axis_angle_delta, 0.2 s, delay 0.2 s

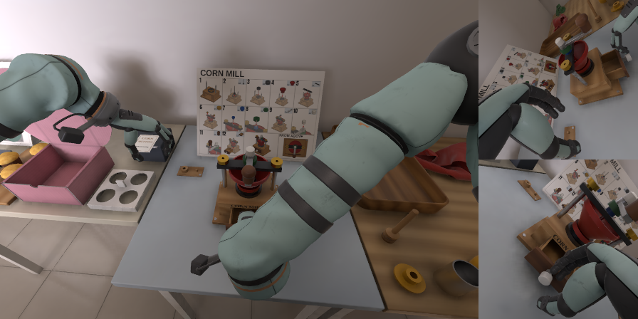R 382 -9 71, 2 0 -100, 100 -7 2, 34, tips 13 15 105, 20 62 105, 6 62 106. L 520 200 201, 0 0 -100, -49 87 0, 43, tips 12 -11 104, 20 -67 105, 5 -67 105. Base. Camera 179 2 502, 73 1 -68, 1 -100 0

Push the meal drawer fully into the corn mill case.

right position: 0.0 0.0 -2.7; rotation: 0.26 0.96 -0.02 1.1; gripper: 3.9; thumb: 0.0 -0.2 0.0; index: 0.0 0.3 0.0; middle: 0.0 0.3 0.0
left position: 0.1 0.0 0.0; gripper: 4.4; thumb: 0.0 0.1 0.0; index: 0.0 0.0 0.0; middle: 0.0 0.0 0.0
base: 0.0 0.0 0.0
